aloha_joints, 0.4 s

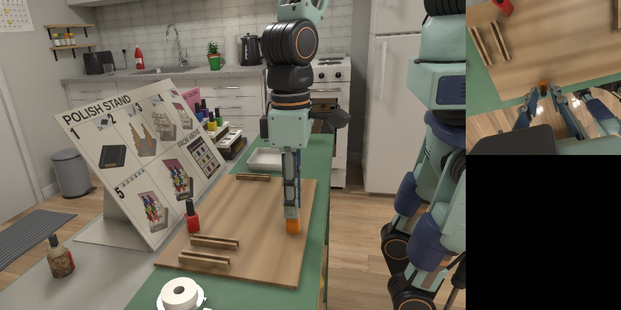R joints -45 47 5 103 -7 30 55, 349 370 71, 0 0 -100, 0 -100 0, 29. Torso joints 442. Base. Camera 271 905 376, 31 -88 -35, -95 -30 -8
[-0.788, 0.821, 0.091, 1.806, -0.130, 0.522, 0.968, 0.21, 0.442, 0.000, 0.000, 0.000]

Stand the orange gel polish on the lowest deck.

[-0.792, 0.820, 0.088, 1.810, -0.131, 0.514, 0.971, 0.07, 0.442, 0.000, 0.000, 0.000]
